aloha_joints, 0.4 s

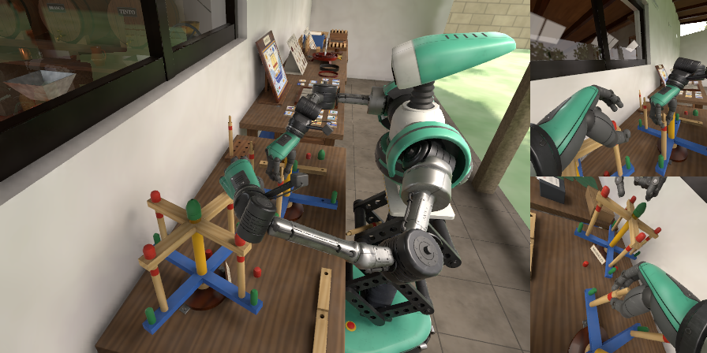R joints 95 6 -78 95 66 -72 41, 426 192 239, -1 2 -100, 65 76 1, 10, tips 15 34 124, 23 59 124, 6 59 124, -10 43 56, -22 42 51. L joints 36 71 -1 77 142 -84 -33, 467 385 355, -1 -76 -65, -68 48 -56, 46, tips 15 -17 124, 24 -77 126, 6 -78 125, -10 -40 66, -22 -39 59. Torso joints 249. Base. Camera 317 978 774, 17 -81 -56, -98 -22 2
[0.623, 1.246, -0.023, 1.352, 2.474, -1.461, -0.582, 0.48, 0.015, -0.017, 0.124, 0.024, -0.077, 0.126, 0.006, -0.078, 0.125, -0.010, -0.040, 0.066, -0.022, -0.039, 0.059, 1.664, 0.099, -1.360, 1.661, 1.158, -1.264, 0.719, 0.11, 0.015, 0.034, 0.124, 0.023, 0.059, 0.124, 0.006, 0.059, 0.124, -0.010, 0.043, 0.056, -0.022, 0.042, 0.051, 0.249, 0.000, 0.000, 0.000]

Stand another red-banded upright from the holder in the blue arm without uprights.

[0.624, 1.246, -0.024, 1.352, 2.474, -1.461, -0.582, 0.47, 0.015, -0.017, 0.124, 0.024, -0.077, 0.126, 0.006, -0.078, 0.125, -0.010, -0.040, 0.066, -0.021, -0.038, 0.059, 1.663, 0.097, -1.360, 1.653, 1.158, -1.261, 0.714, 0.16, 0.015, 0.031, 0.124, 0.024, 0.062, 0.125, 0.006, 0.062, 0.125, -0.010, 0.042, 0.056, -0.022, 0.042, 0.051, 0.249, 0.000, 0.000, 0.000]
